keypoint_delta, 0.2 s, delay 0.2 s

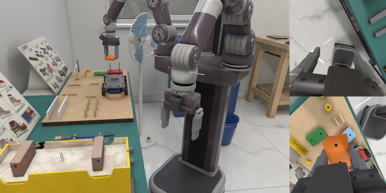R -206 325 1385, 0 100 0, 96 0 -28, 57. L 110 359 583, 0 100 0, -79 0 62, 94. Base. Camera 483, 0 40 92, 100 -1 0

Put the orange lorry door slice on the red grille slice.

R514473458529501527473500472 L500500500500500500500500500 B500500500
